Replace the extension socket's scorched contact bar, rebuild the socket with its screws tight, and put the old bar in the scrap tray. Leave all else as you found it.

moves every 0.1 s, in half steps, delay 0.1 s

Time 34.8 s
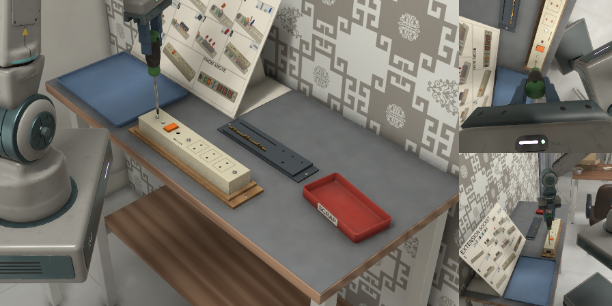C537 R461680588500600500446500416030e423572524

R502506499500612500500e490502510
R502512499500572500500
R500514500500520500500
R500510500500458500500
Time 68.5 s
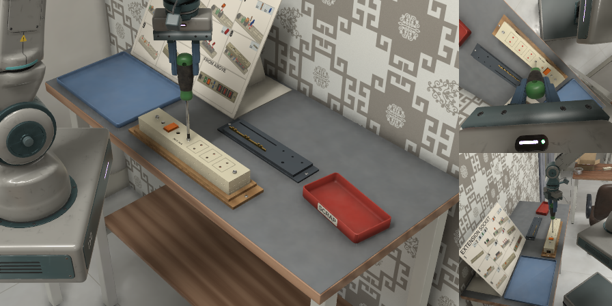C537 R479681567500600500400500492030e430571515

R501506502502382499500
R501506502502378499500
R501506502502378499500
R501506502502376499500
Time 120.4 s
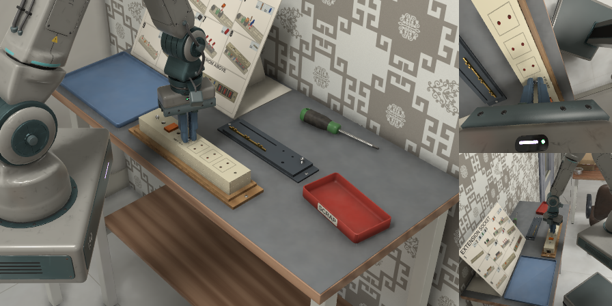C537 R479722566500600500408500461007e452585535

R502500499500410500500
R502500499500386500500
R502500499500382500500
R503500500500382500500
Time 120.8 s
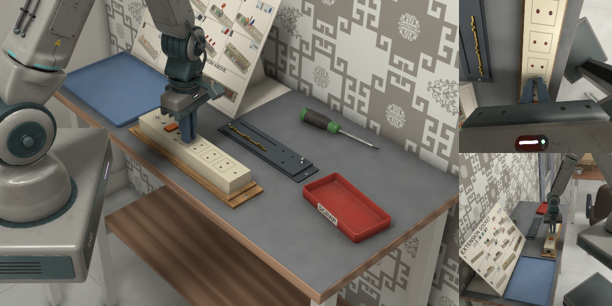C537 R479722566500600500449500414007e455585532

R503500500500382500500e534508469
R503500500500382500500
R503500500500382500500
R503500500500382500500
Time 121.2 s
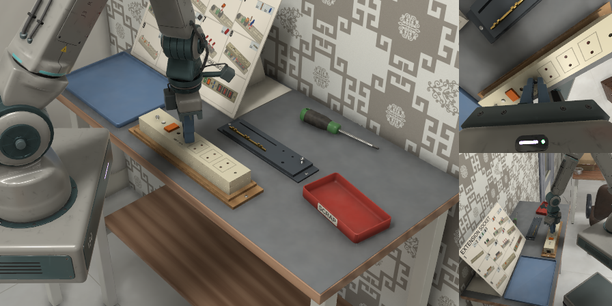C537 R478722567500600500531500405007e461586526

R503500500500382500500
R503500500500382500500
R503500500500382500500e537518466
R503500500500382500500
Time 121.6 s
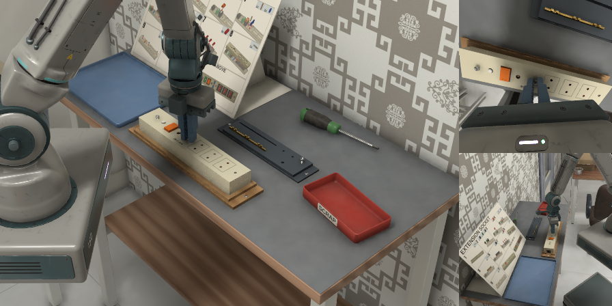C537 R478722567499600500592501461007e467589520

R503500500500382500500
R502500499499382498500
R502500499499382498500e536526467
R502502499500382500500
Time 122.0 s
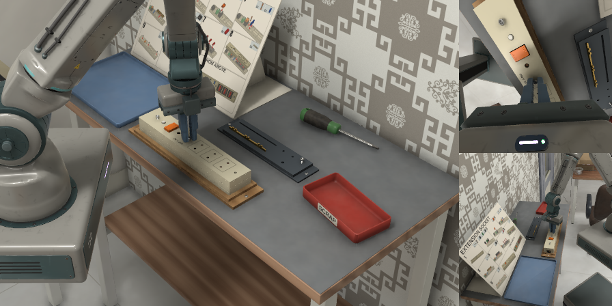C537 R478722567500600500590500544007e474593513

R502502499498382501500
R502500499498382501500
R502500499498382501500
R500500497500382500500
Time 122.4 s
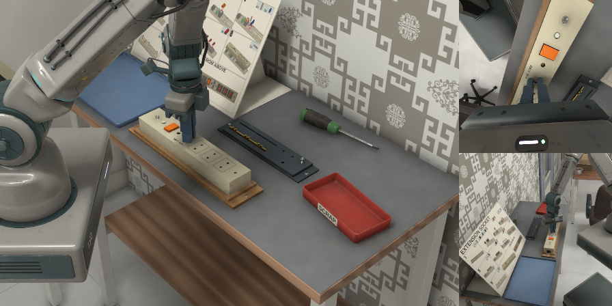C537 R478722567500600500515500599007e483601504

R500500497500388500500e528532470
R502498499500428500500
R503496498
R500496497499496498500
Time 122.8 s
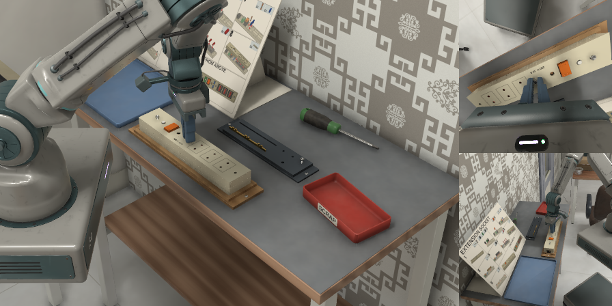C537 R478721567500600501463499593007e487605500

hold
hold
hold
R502488499
R505478497498508501500
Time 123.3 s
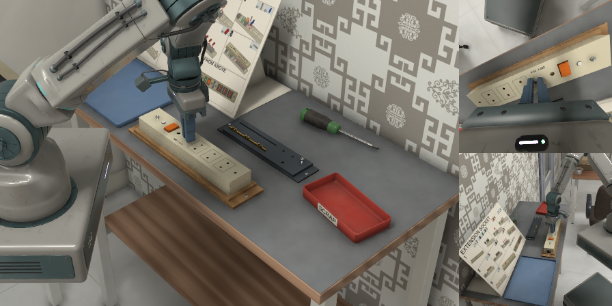C537 R478721567500600500462500592007e486604500

R522474497500532500500
R542478497500562500500
R559486497500588500500
R569494497500604500500
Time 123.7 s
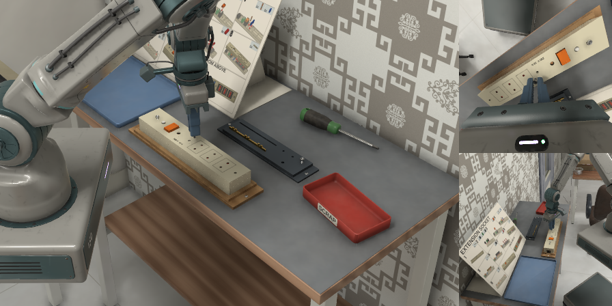C537 R483716566500600500483500599007e484601498

R575498498502612499500e496494508
R578498499502612499500
R578498496500612500500
R577498497499612498500
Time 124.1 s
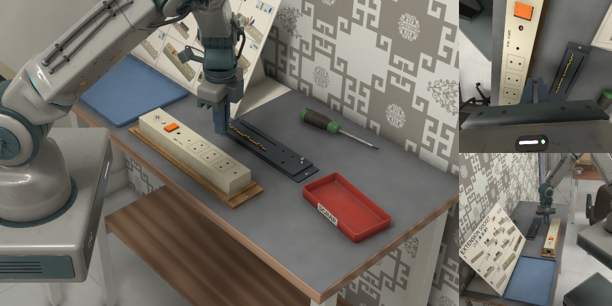C537 R498716565500600500557500582007e483600500

R575500498499612498500
R577500497502612499500
R575500496502612499500e507510520
R575502496502610499500e511516522
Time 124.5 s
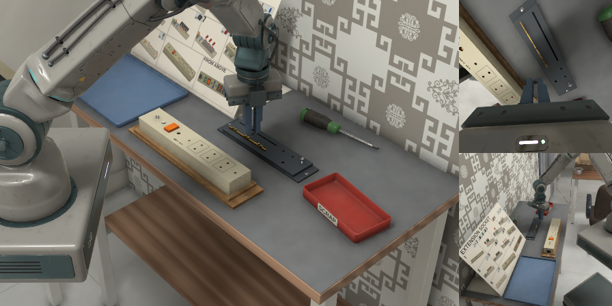C537 R517716564500600500600500504007e483600506

R575514498500610500500e515522528
R572526498500604500500e519530533
R553540499499576498500e521532529
R530548498500544497500e521532522
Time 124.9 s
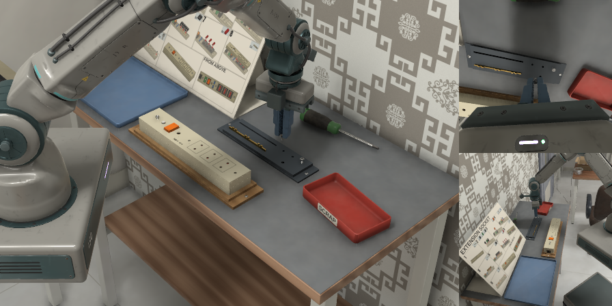C537 R530719563499600500580501440007e486605510

R512538499502518499500
R503520500
R500506500500500500500
hold
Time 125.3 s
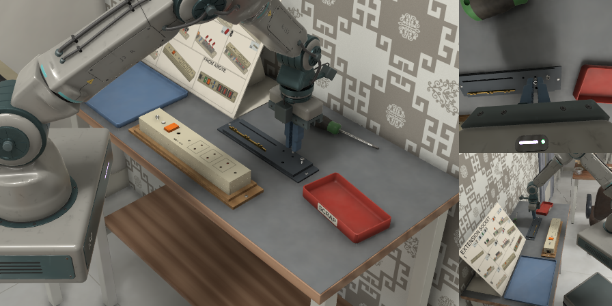C537 R534726563500600500566500425007e489610513

hold
hold
R498506501485500486500
R497512502473500475500
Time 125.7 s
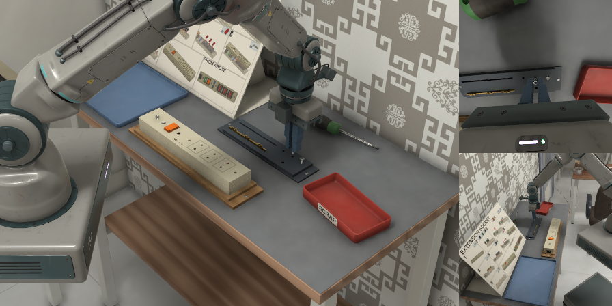C537 R534727563501600499566499425007e489610513

R496510508478500479500
R500508503
R502504496
R498502501502500503500
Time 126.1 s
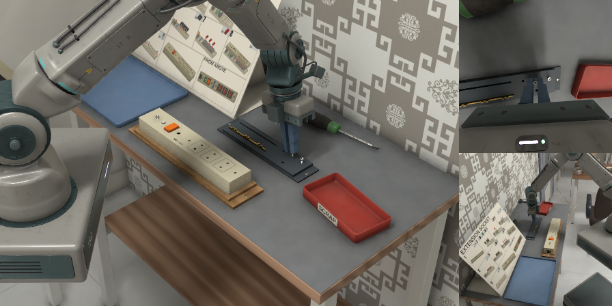C537 R534729563512598487565482426007e485608525

R498502501510500510500
R502504496519500516500
R502504496516500513500
R500500500
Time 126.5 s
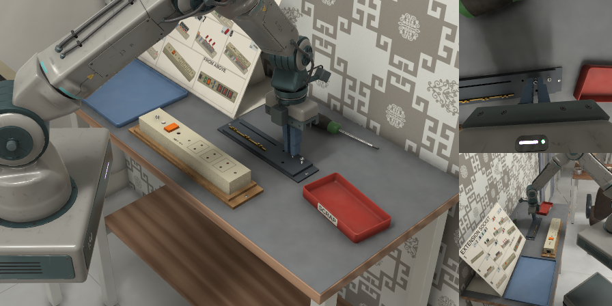C537 R534729563504600495566494425007e488609519

hold
hold
R500504497503498505500
R500508497507498507500
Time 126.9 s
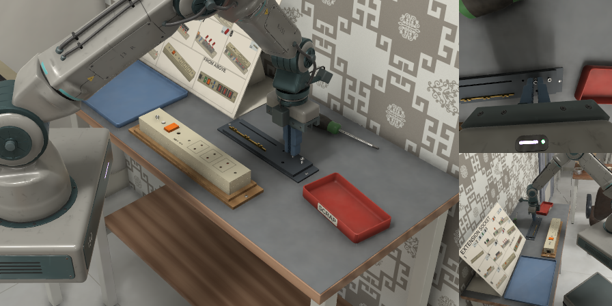C537 R534729563502600497566496425007e489610517

R502506499506500505500
hold
hold
hold
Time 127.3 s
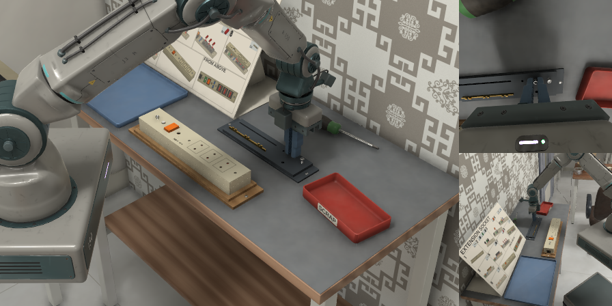C537 R534730563500600500566500425007e490612515

R500500500500500500510
R500500500500500500508
hold
hold
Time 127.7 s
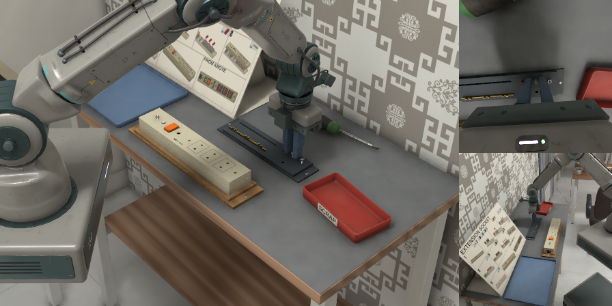C537 R534730563500600500566500425015e490612515

R500498500
R499488498
R497474500500502500500
R488454504500508500500
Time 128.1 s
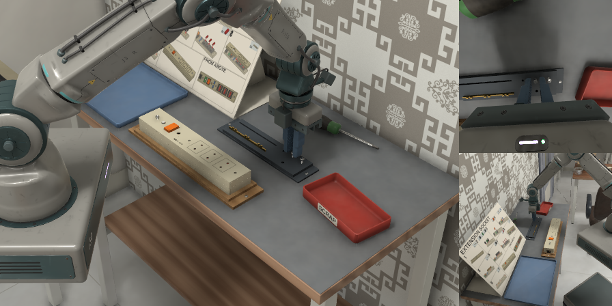C537 R534729563500600500566500425015e490611514

R471444508500518500500
R441450517500536500500
R412468525500552500500
R399486530500562500500
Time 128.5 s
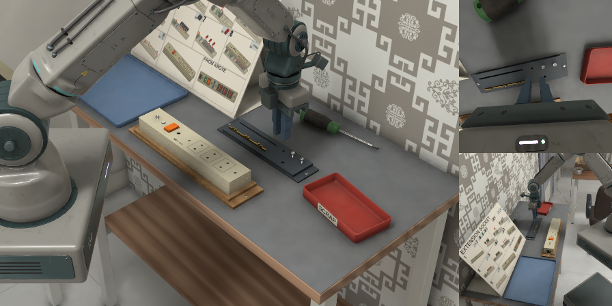C537 R526719566500600500551500414015e483602515

R395496532500566500500
R395500532501568502500
R395500532501566502500
R394500531500566500500
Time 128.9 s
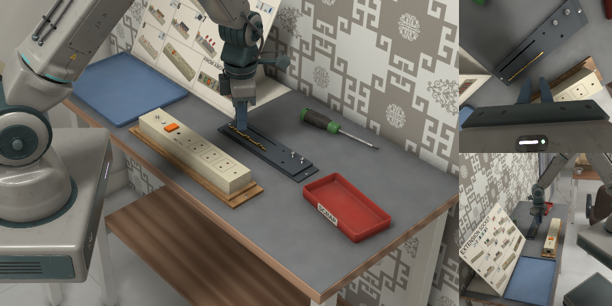C537 R504718573500600500506500400015e471593525

R394500531500566500500
R395500532500566500500
R395500532500568500500e439482538
R395500532500566500500e439486536
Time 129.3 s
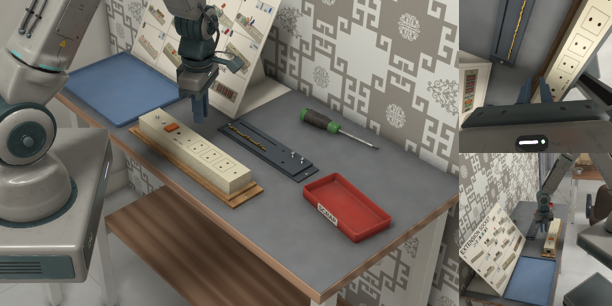C537 R482718580501600500459500409015e457587535

R399500530501564502500e438488534
R414500524500554503500
R437502518500542500500
R465506510500522500500
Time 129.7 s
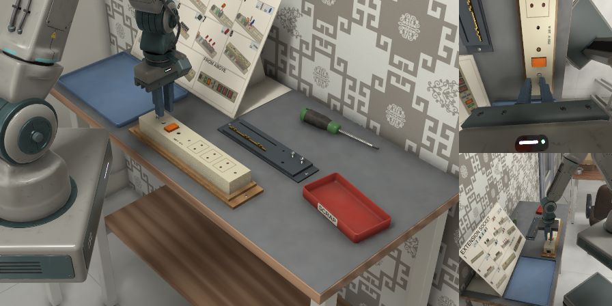C537 R463718587500600500425500433015e445584542

R488508504
R500506500
hold
R500500500500500500500
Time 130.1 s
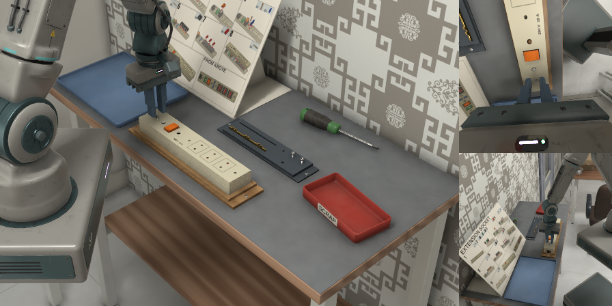C537 R460719588500600500422500438015e442585544

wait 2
R500506500
R500512500
R500516500
R498512501
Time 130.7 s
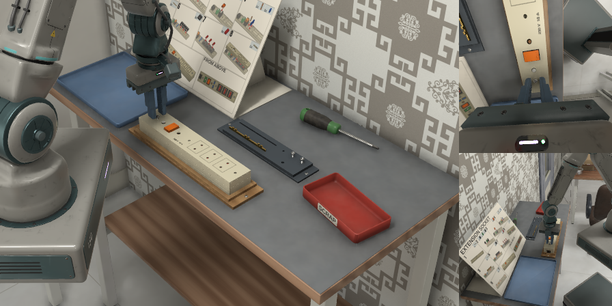C537 R460721588500600500421500438015e442585545

R498508501
R500502500
hold
hold
R500500500500500500484
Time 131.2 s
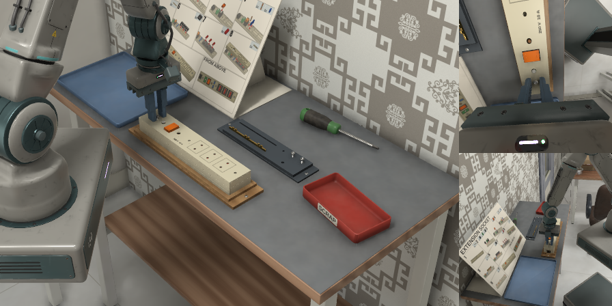C537 R460722588500600500421500438015e443586547

R500500500
hold
hold
R500500500500492500500
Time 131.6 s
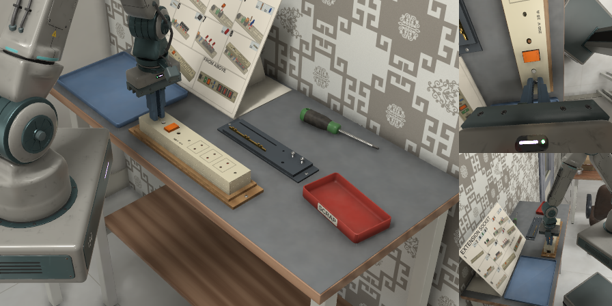C537 R460722588500600500421500438007e443586547

R500500500500454500500
R502500499500410500500
R503500500500386500500
R503500500500382500500
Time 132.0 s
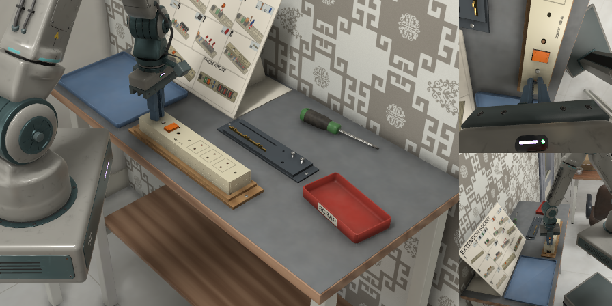C537 R460722588500600500454500411007e445587545

R503500500500382500500e543508477
R503500500500382500500
R503500500500382500500
R504500502500382500500
